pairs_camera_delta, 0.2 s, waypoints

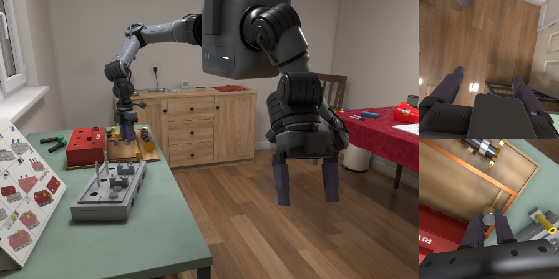R -352 -6 1358, -1 95 31, 83 18 -53, 25. L 185 108 595, 5 99 -15, -95 0 -30, 94. Base. Camera 511, 1 -95 -31

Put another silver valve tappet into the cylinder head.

R: position x=+10 y=+5 z=-51 rotation rx=-0.1 ry=-5.7 rz=-2.1 grip=-6 | L: position x=+0 y=+0 z=+0
